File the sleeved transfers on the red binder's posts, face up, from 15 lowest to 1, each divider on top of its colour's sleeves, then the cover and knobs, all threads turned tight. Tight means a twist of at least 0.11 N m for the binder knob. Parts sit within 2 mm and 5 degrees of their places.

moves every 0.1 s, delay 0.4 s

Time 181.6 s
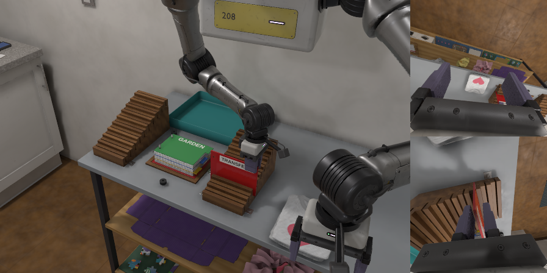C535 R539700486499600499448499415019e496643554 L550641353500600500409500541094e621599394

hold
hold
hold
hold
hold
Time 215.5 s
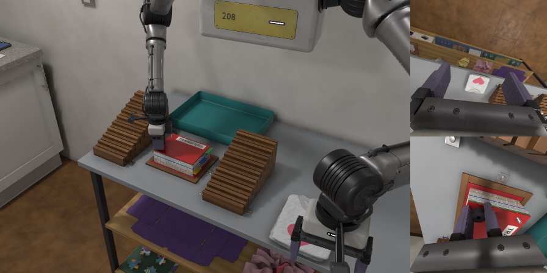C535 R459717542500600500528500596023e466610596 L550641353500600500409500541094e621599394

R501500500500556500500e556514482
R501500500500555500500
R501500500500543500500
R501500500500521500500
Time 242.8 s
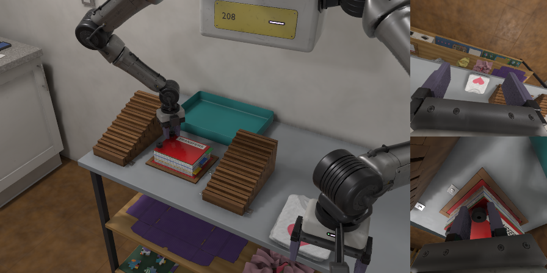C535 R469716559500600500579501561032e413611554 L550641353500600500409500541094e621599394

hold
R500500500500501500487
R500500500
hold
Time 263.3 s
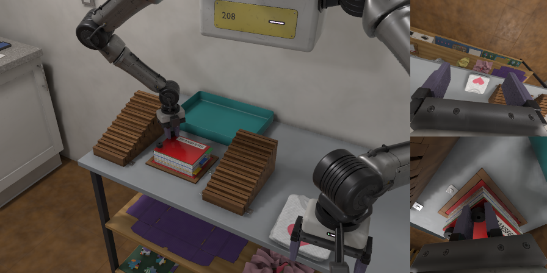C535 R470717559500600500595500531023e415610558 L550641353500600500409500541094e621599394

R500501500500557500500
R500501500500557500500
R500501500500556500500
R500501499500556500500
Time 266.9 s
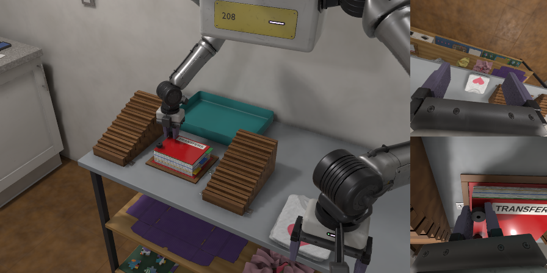C535 R469717559500600499593500463023e521613585 L550641353500600500409500541094e621599394

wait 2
R500500500500499500522
hold
R500500500
hold
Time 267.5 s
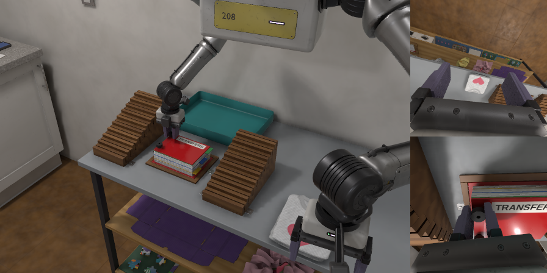C535 R469717559500600499593500462023e521613585 L550641353500600500409500541094e621599394

R500493500
R500479500
R500464501e510478511
R500454500e511472514
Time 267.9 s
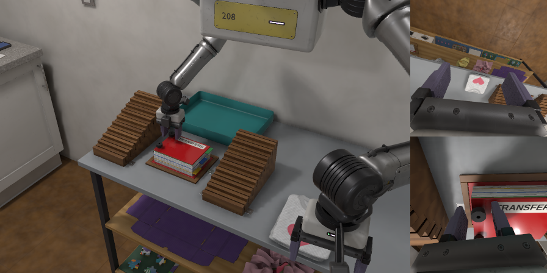C535 R470717559500600499593500463045e521613585 L550641353500600500409500541094e621599394

R500461500e509476512
R500481500500500500500e504488506
R500495499e501497501
R500500499
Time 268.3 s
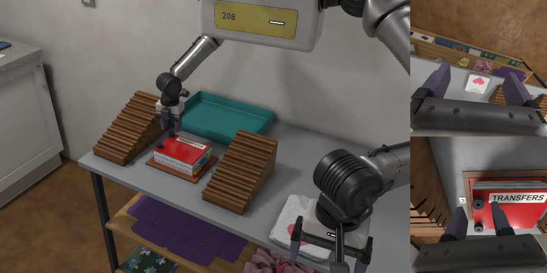C535 R470703559500600500593500463045e525605589 L550641353500600500409500541094e621599394

hold
hold
hold
hold
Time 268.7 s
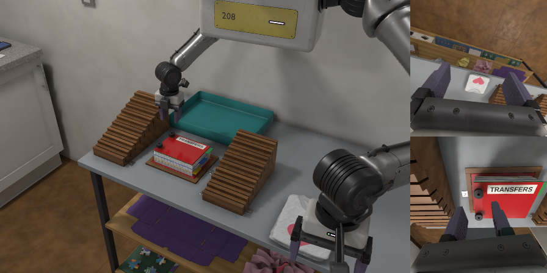C535 R470698559500600500593500463045e526602590 L550641353500600500409500541094e621599394

R500500501
hold
hold
hold
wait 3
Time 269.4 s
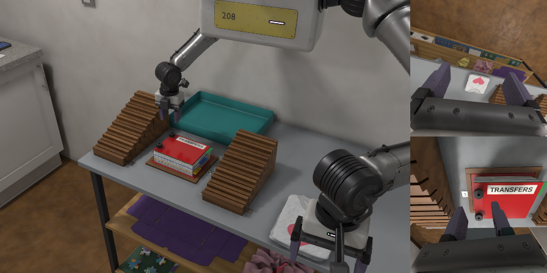C535 R470698559500600500593500463045e526602590 L550641353500600500409500541094e621599394

hold
hold
hold
hold
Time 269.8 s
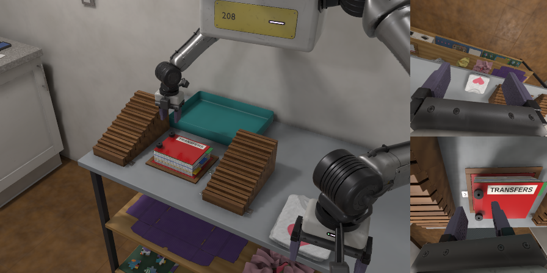C535 R470698559500600500593500463045e526602590 L550641353500600500409500541094e621599394

hold
hold
hold
hold
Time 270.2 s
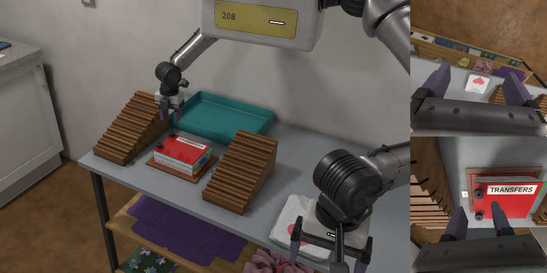C535 R470698559500600500593500463045e526602590 L550641353500600500409500541094e621599394

done
